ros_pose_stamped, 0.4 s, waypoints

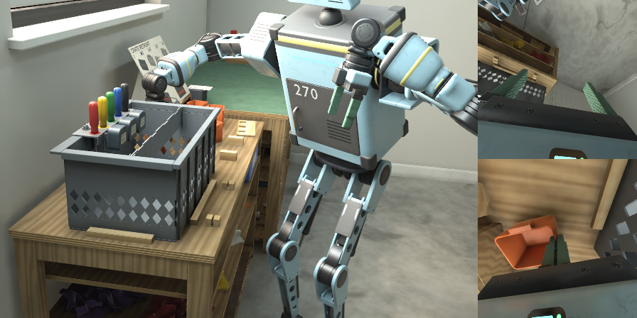R 316 -580 74, -1 -1 -100, 59 81 -1, 2. L 368 249 365, 16 -13 -98, 63 78 0, 110. Base. Camera 1423 911 703, -68 -64 -36, -70 71 5
right_pose: {position: {x: 0.3159, y: -0.5797, z: 0.0736}, orientation: {x: -0.311, y: -0.950, z: 0.005, w: 0.006}}
right_gripper: {position: 0.0022}
left_pose: {position: {x: 0.3677, y: 0.2488, z: 0.3646}, orientation: {x: 0.330, y: 0.938, z: -0.034, w: 0.098}}
left_gripper: {position: 0.1100}
base: {forward: 0.0000, left: 0.0000, turn_left: 0.000}

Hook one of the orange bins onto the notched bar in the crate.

right_pose: {position: {x: 0.3199, y: -0.5678, z: 0.2059}, orientation: {x: -0.305, y: -0.952, z: 0.010, w: 0.003}}
right_gripper: {position: 0.0000}
left_pose: {position: {x: 0.3677, y: 0.2488, z: 0.3647}, orientation: {x: 0.330, y: 0.938, z: -0.034, w: 0.098}}
base: {forward: 0.0001, left: 0.0002, turn_left: 0.000}
